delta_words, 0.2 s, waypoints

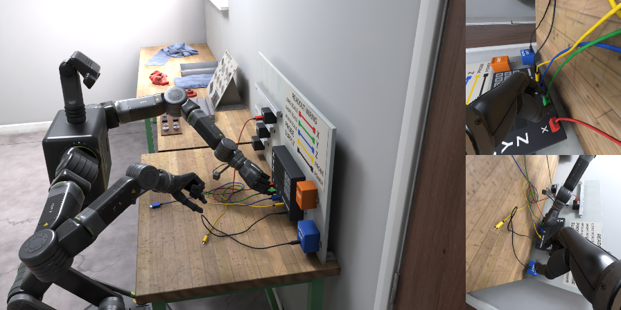R -117 716 1111, 70 71 -12, 17 0 98, 19, tips 15 23 124, 15 71 125, 7 43 74, -10 40 66, -22 39 59. L 110 841 1390, 78 62 11, -15 1 99, 7, tips 17 -31 124, 15 -61 125, 7 -45 63, -10 -43 56, -22 -42 50. Base. Camera 908, -1 44 90, 100 3 0

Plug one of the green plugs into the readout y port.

R right 1 near 1 tipaway 0 open 1t500500500i500500500m500500500r500500500l500500499 L right 6 away 3 tipaway 2 cw 1 close 7t501472489i505528487m500500501r500500500l500500500 B500500500
